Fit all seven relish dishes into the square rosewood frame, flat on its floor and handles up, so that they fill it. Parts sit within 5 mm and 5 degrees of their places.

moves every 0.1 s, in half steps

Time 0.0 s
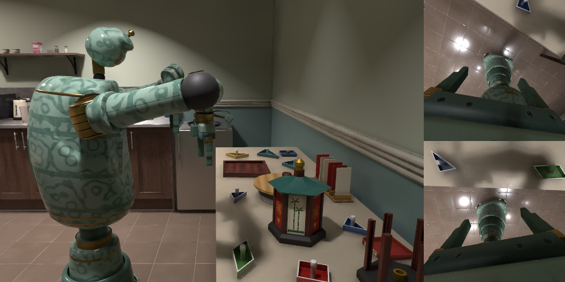C511 R492568504499600501525501403110e492506431 L460551559500600499524499403110e441511628

hold
hold
B502500498
B505499495
R500500500 L500500500 B507499492
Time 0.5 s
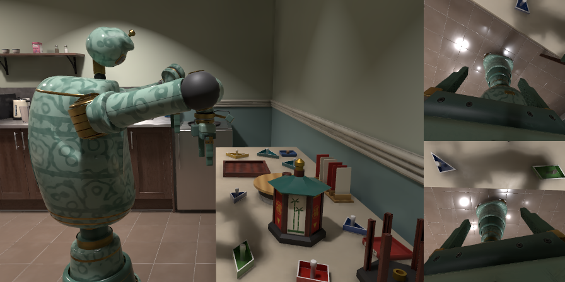C511 R493568503499600501524501403110e492506431 L462551558500600499523499403110e443511627

B510499490
B512499488
B514499486
B515498484
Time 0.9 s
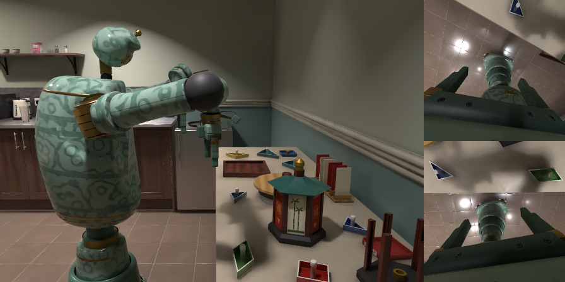C511 R498568500499600501520501402110e494507428 L469551556500600499520499402110e452511626

B517498482
B519498479
B521498478
B523497477
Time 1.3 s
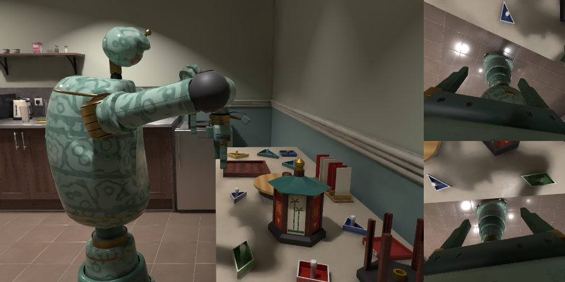C511 R506568494499600501514501401110e497507423 L480551552500600499513499401110e467511623

B524497475
B524497474
B525497473
B527496472
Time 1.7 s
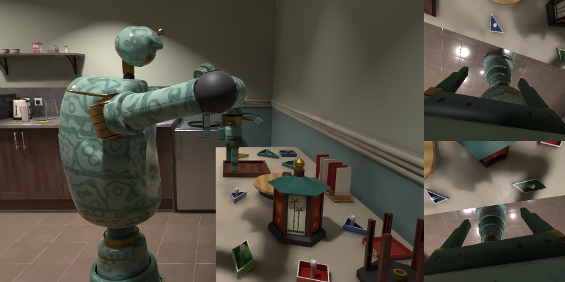C511 R515568486499600501506501400110e501507416 L494551546500600499505499400110e486511618

B528496472
B527497472
B528497471
B528496471
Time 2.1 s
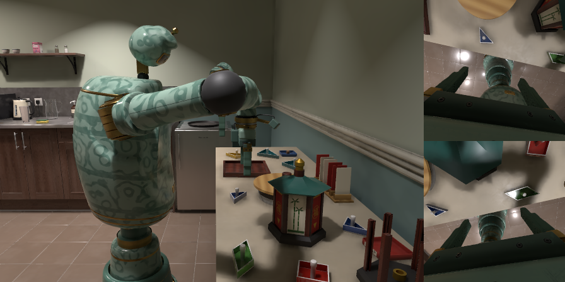C511 R525568477500600501497501400110e504507408 L510551538500600499496499400110e508511610

B528496471
B527497471
B527497471
B526497473
